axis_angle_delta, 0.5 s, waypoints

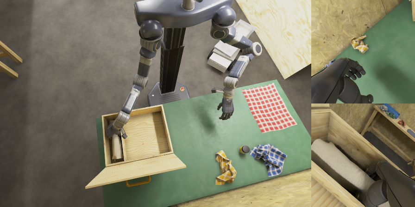R 469 -564 884, 8 8 -99, 13 -99 -7, 21, tips 15 29 124, 21 65 125, 4 65 125, -13 65 122, -28 66 109. L 500 172 963, 6 -8 -100, -99 14 -7, 52, tips 15 -13 125, 21 -80 125, 4 -80 125, -13 -81 122, -27 -83 109. Base. Camera 774 -347 2060, -38 9 -92, 23 97 0

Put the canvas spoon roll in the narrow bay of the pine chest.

right position: 0.0 0.1 0.9; rotation: 0.41 0.26 -0.87 3.9; gripper: 2.9; thumb: 0.0 -0.4 0.0; index: 0.0 0.4 0.0; middle: 0.0 0.3 0.0; ring: 0.0 0.4 0.0; little: 0.0 0.5 0.0
left position: 0.0 0.0 0.0; gripper: 5.2; thumb: 0.0 0.0 0.0; index: 0.0 0.0 0.1; ring: 0.0 0.0 0.0; little: 0.0 0.0 0.0
